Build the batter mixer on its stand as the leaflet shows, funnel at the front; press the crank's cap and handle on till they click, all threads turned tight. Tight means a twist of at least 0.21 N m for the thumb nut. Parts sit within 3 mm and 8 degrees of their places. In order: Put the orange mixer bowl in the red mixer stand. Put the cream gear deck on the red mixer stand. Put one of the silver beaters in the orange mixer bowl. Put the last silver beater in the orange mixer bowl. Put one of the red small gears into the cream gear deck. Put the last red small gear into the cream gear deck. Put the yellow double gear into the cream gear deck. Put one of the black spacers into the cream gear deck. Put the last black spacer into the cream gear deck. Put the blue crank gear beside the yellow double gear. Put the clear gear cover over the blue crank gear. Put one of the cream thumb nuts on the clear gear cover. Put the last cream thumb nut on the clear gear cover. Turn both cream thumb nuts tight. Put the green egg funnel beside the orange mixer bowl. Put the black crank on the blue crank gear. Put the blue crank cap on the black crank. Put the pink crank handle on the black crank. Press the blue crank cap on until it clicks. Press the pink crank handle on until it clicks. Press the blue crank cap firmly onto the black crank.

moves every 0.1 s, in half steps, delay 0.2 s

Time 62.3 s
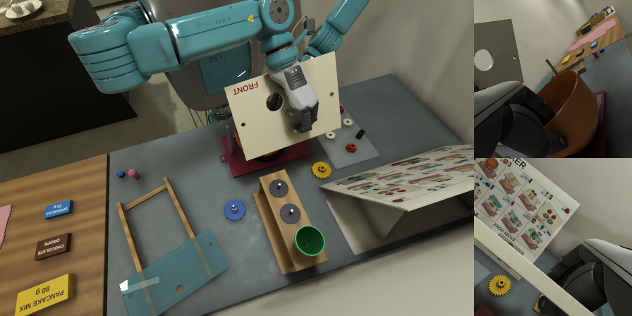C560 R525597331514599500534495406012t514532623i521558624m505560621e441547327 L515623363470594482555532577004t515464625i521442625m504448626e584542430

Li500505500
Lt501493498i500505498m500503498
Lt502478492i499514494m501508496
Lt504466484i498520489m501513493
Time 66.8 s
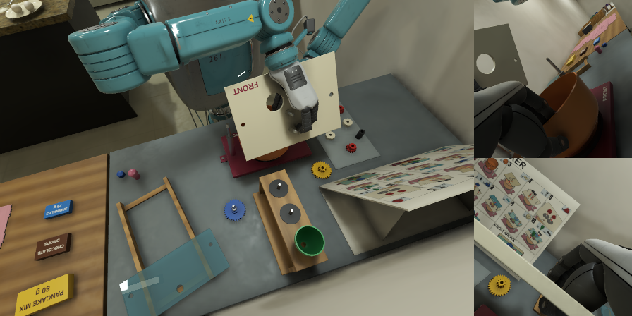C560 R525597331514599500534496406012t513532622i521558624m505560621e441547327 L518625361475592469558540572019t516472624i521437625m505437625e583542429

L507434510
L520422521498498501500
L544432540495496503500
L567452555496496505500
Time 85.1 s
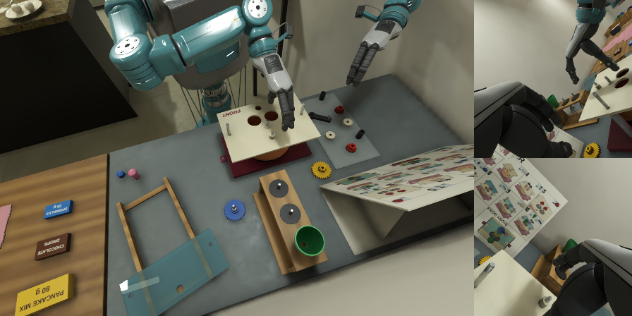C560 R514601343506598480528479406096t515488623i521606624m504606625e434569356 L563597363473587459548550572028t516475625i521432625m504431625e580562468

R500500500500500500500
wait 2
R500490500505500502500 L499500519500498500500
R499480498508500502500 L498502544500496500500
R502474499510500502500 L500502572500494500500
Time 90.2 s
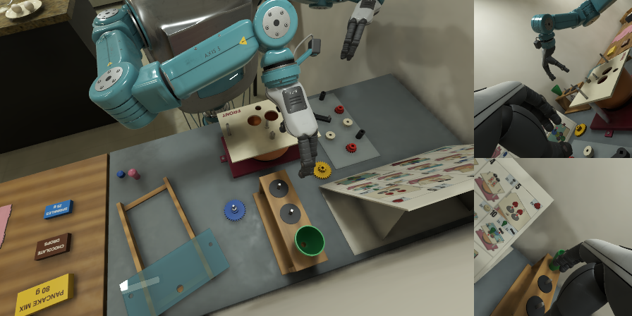C560 R518592309502600491529491405096t515488623i521606624m504606625e439564322 L566599392480586454535550579028t516475625i521432625m504431625e570604492

hold
hold
hold
hold
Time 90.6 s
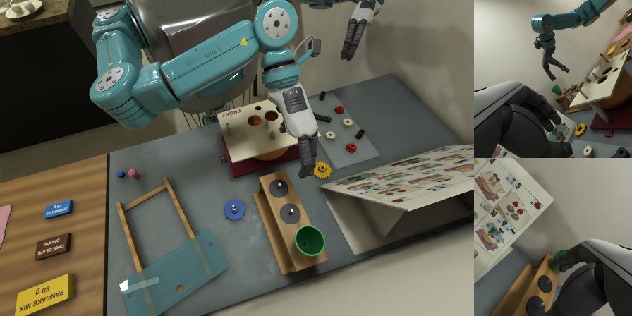C560 R518592309502600491529491405096t515488623i521606624m504606625e439564322 L566599392480586454535550579028t516475625i521432625m504431625e570604492

Ri498500500m500490500
Ri496500500m500466493
Ri495500500m501445471
Rm502452457
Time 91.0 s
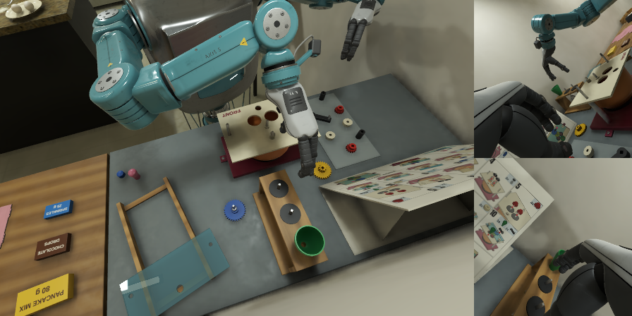C560 R518592309502600491529491405096t515488623i519605624m504591624e439564322 L566599392480586454535550579028t516475625i521432625m504431625e570604491

Ri498500500m502475463
hold
Rm500498493
Rm500499494
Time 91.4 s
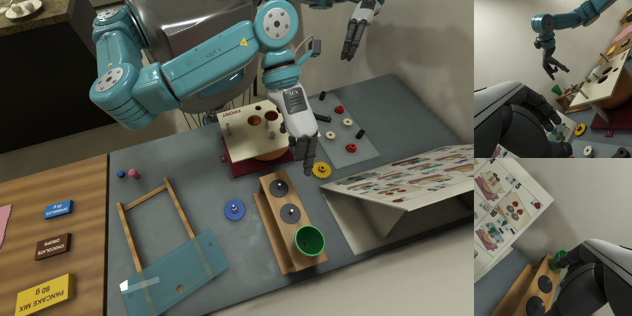C560 R518592309502600491529491405072t515488623i516605624m506544580e439564322 L566599392480586454535550579028t516475625i521432625m504431625e570604491

R499502498500498500500t500504501i499496501
R499504489500492500500t500509501i499491501
R495508478503484501500t500512501i500489501
R493512465503474501500t500513500i500487500
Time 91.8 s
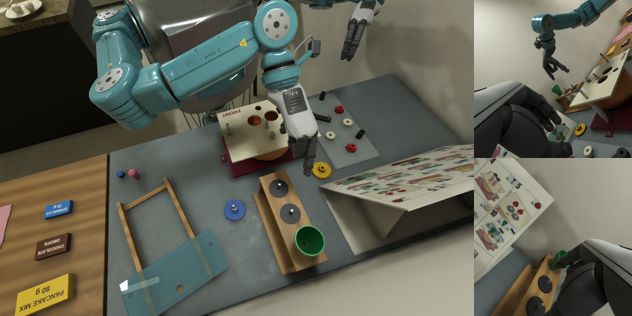C560 R518593308502600491531491405065t515492624i515600625m506543574e439564321 L566599392480586454535550579028t516475625i521432625m504431625e570604491

R493516456503466501500t500512500i500487500
R493518452503462501500t500512500i500487500
R491520453505462502500t500514500i500487500
R491520453504462503500t500512500i500488500
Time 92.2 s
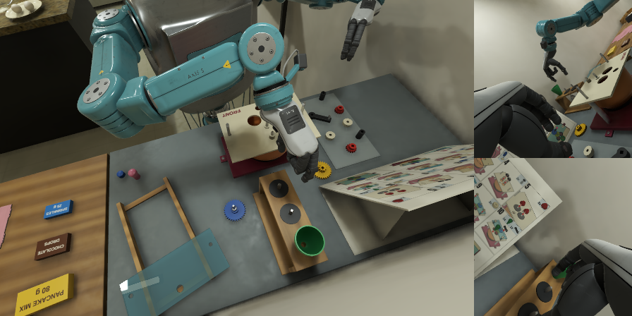C560 R516596299503600494552494415040t515508624i515583625m506543574e431568318 L566599392480586454535550579028t516475625i521432625m504431625e570604491

R493518452504462503500t500510500i500488500
R493518452504462503500t500509500i500490500
R491518453504464503500t500509500i500495500
R492518455501466502500t500499500
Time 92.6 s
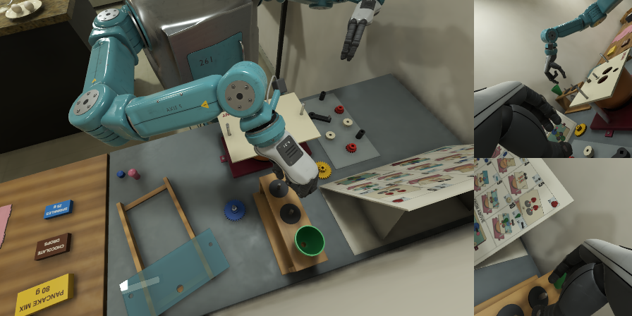C560 R515600289502600498573498432019t515521624i515569625m506543574e426571317 L566599392480586454535550579028t516475625i521432625m504431625e570604491

R494514463501470502500t501510498i502486497m500501499
R497510472501478502500t500502500i500498500m500501501
R498508483501486502500t501509498i501493498m500501500
Rt500499501i499506501m500500501
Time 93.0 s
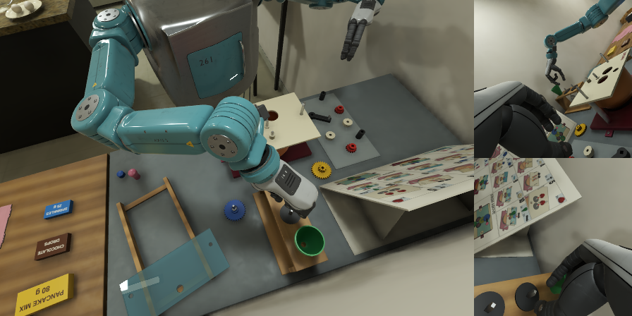C560 R513603281500600500587500450009t516529624i516561625m506544574e426573317 L566599392480586454535550579028t516475625i521432625m504431625e570604491

Ri499504501
Rt499497501
hold
hold
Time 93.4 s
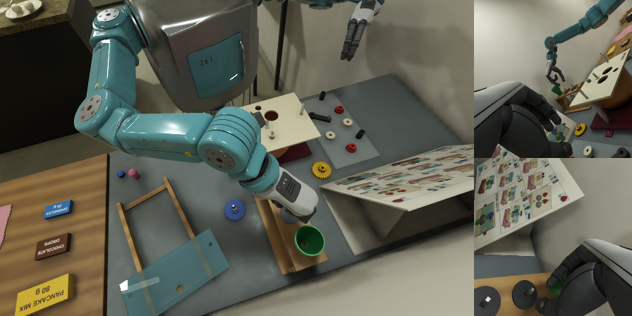C560 R513604281500600500587500451011t515528624i515565625m506544574e427573317 L566599392480586454535550579028t516475625i521432625m504431625e570604491

R504508500500506500500
R510520502500512500500
R514534506500518500500e505506502
R515540508498520501500
R509538504498514501500
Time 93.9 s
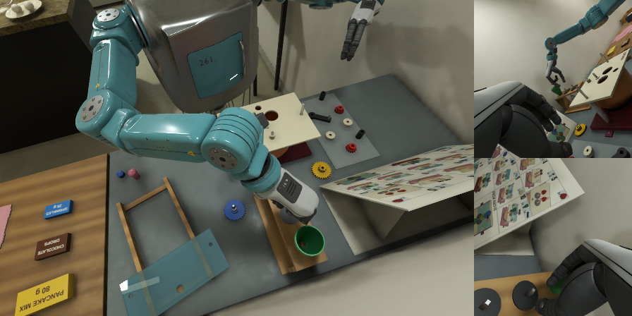C560 R514606281500600500584500446011t515528624i515565625m506544574e427574317 L566599392480586454535550579028t516475625i521432625m504431625e570604491

R504532503
R500518500
R499506498
hold
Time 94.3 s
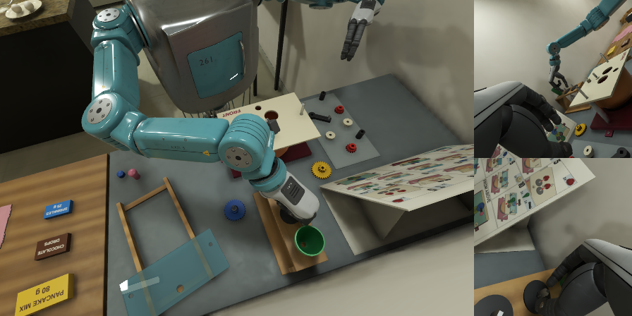C560 R516614282499600500580500440011t515528624i515565625m506544574e428577318 L566599392480587454535550579028t516475625i521432625m504431625e570604491

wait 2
Rt500505500i500495500
R501500502
Rt500505500i500495500
Rt500505500i501495500
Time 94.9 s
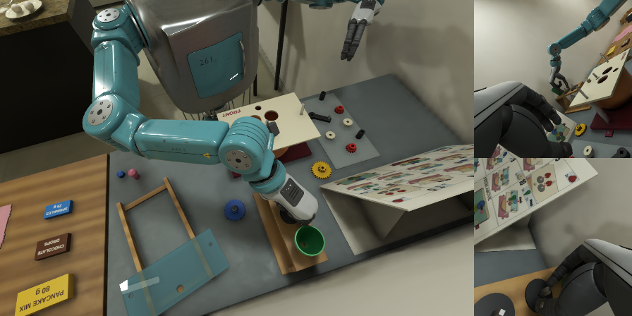C560 R516614281500600500580500440006t515531624i515561626m506544574e428577318 L566599392480586454535550579028t516475625i521432625m504431625e570604491

Rt500504500i501495500
Rt500505500i501494500
Rt500505500i501494500
Rt500502499i500497499
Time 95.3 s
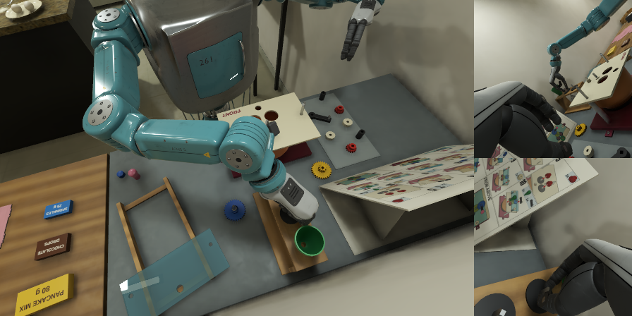C560 R516614282499600500580500440000t515536625i516557626m506544574e428577318 L566599392480586454535550579028t516475625i521432625m504431625e570604491

Rt501506498i501493497m500500498
Rt501511496i502488495m500500497
R500490500t502514495i502488495m500500497
R501470502t502515495i502490495m500500497
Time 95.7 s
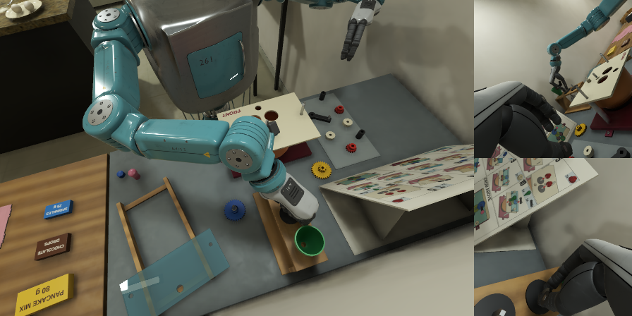C560 R516614281500600500580500440000t515536625i517553626m506544573e428577318 L566599391480586454535550579028t516475625i521432625m504431625e570604491

R501446502t501514495m500500497
R498430501t502515495m500500497
R500422500t501512496i501488495m500500497
R500420500
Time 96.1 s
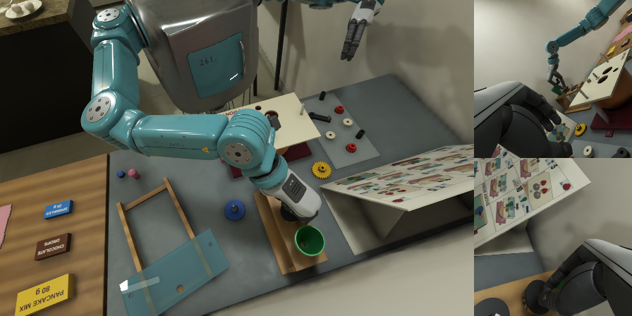C560 R516606282500600500580500440000t515538624i517554626m506544569e429572318 L566599392480586454535550579028t516475625i521432625m504431625e570604491

R501422511t502511496i502487495m500500497
R498426526500498500500
R494440553m500500497e487466500
R492456583500496500500e476476497
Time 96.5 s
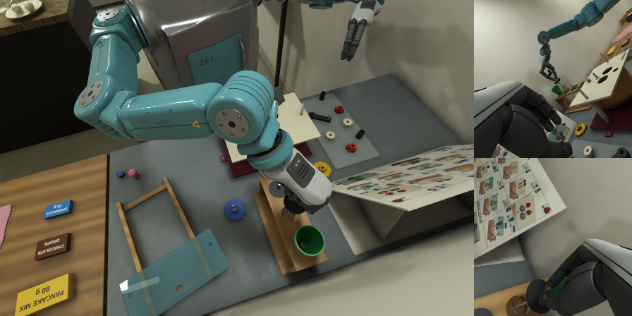C560 R516590283500600500580500440000t515538624i516555626m506544566e431564319 L566599392480586454535550579028t516475625i521432625m504431625e570604491

R489472603500496500500e475486495
R491478611502496499500m500501499e480492497
R491484611503496501500e491486500
R492484613501496502500
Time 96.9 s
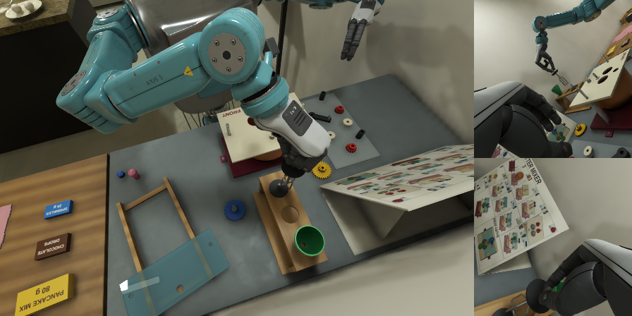C560 R514581301500600499581499442000t515538624i517555626m506544564e426560318 L566599392480586454535550579028t516475625i521432625m504431625e570604491

R490486614501496502500
R490488614
R491492611502496499500
R491498611502494499500
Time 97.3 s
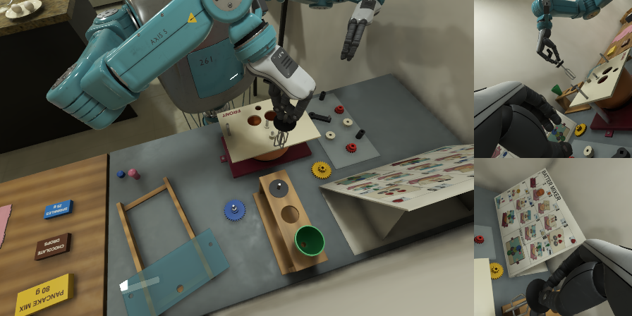C560 R512578325500600499583500444000t515538624i517555626m506545563e428557319 L566599392480586454535550579028t516475625i521432625m504431625e570604491

R491514602501494502500
R493536585501496502500e523502506
R497548558e518508504
R499544528
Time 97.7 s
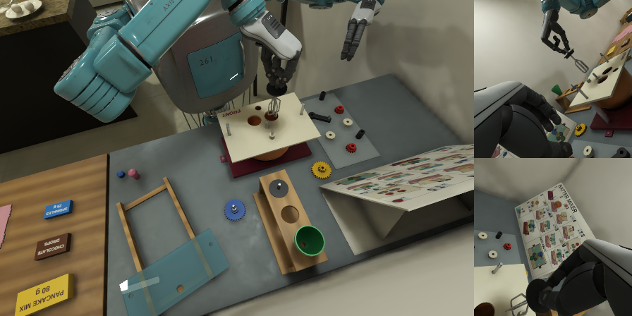C560 R510579347500600499585500447000t515538624i517555626m506545563e433556321 L566599392480586454535550579028t516475625i521432625m504431625e570604491

R499528507500498500500
R500514500
hold
R500500500
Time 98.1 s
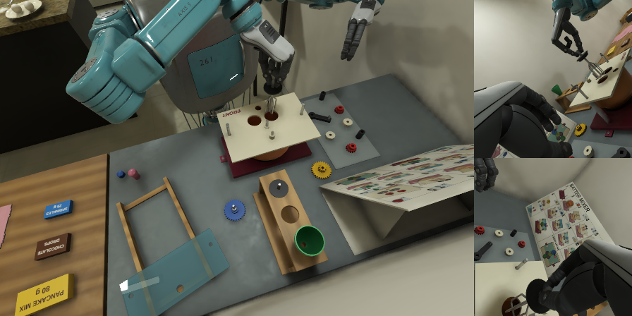C560 R510587353500600499585500448000t515538624i517555626m506545563e434558321 L566599392480587454535550579028t516475625i521432625m504431625e570604491

hold
hold
R500502500499504498500
R500506500496506497500
R500506500495508496500
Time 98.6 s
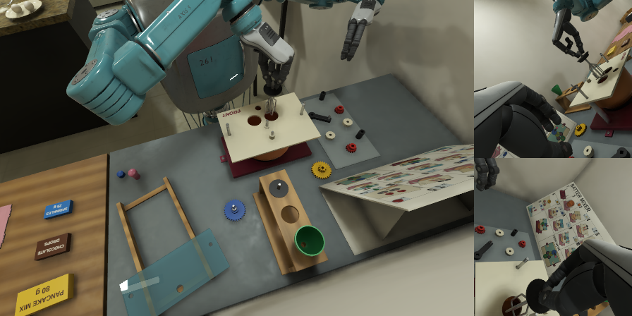C560 R510588353500600499585499447000t515538624i517555626m506545563e434558321 L566599392480586454535550579028t516475625i521432625m504431625e570604491

R500506500495506496500
R500512500496504497500
R500518500
R500532500
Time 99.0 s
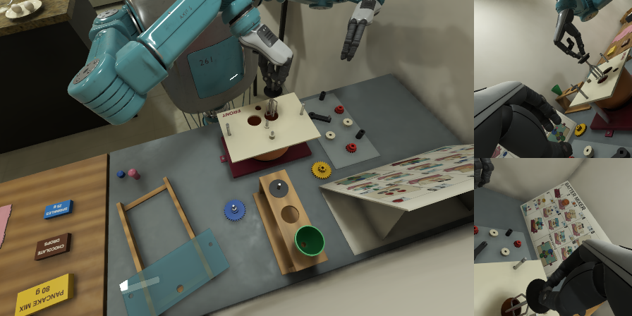C560 R510589353503600496582495444000t515538624i517555626m506545563e435559321 L566599392480586454535550579028t516475625i521432625m504431625e570604491

R500546500
R500554500
R500556500
R500558500
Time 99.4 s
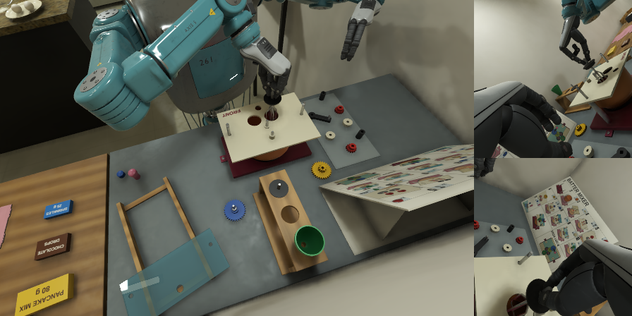C560 R510598353503600496582495443000t515538624i517555626m506545563e435564320 L566599392480586454535550579028t516475625i521432625m504431625e570604491

R500558500
R500546500
R500532500
R500516500
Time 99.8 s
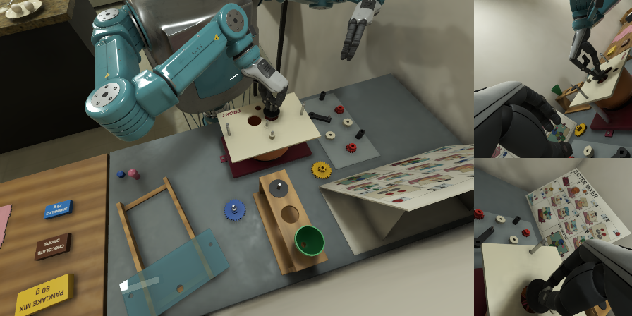C560 R510610353503600496582495443000t515538624i517555626m506545563e434571319 L566599392480586454535550579028t516475625i521432625m504431625e570604491

hold
hold
R500502500t502508497i501490496
Rt500503499i500496499
R500500500t500499500i500501500
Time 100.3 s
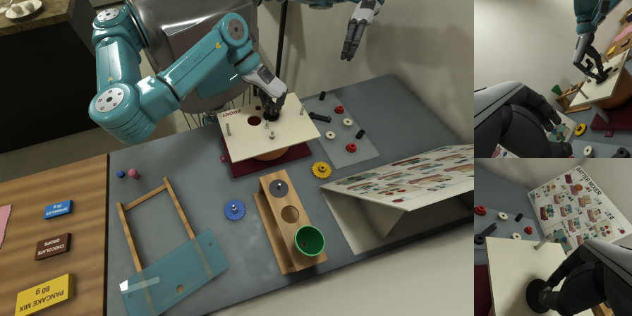C560 R510612353503600496582495443000t516538624i517555626m506545563e434572319 L566599392480586454535550579028t516475625i521432625m504431625e570604491

R500498500t500499500i500502500
R500498500t500498500i500502500
R500494500t500498500i500502500
R500478500t500495500i499506500m500500502e500480500
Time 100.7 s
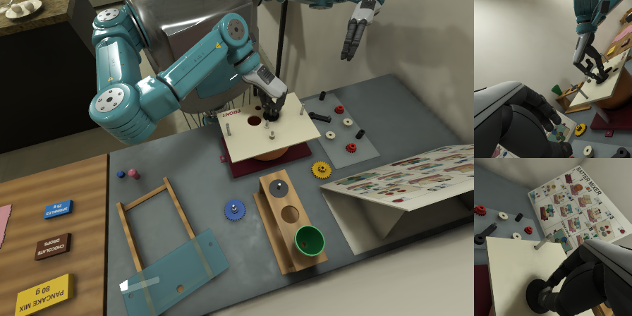C560 R510612353503600496582495443000t515536624i517557626m506545563e434572319 L566599392480586454535550579028t516475625i521432625m504431625e570604491

R499462494t500493500i499508499m500501504
R498458462501498502500m500499506
R497464427504494503500m500499503
R496476403503494501500m500498505
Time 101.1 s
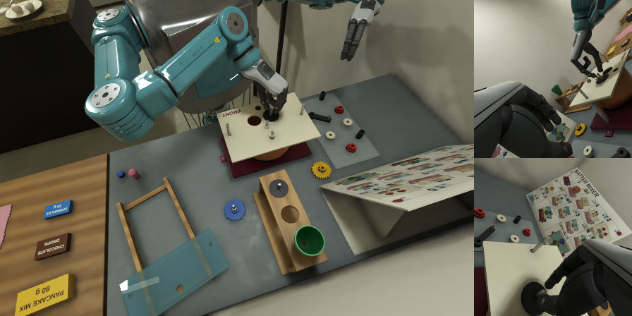C560 R510605350502600496583496444010t515530624i516564625m506545567e432568319 L566599392480586454535550579028t516475625i521432625m504431625e570605491

R497490395503494501500
R497500393m500499504
R497504391501496502500m500500502e456506494
R494504390501494502500m500501502
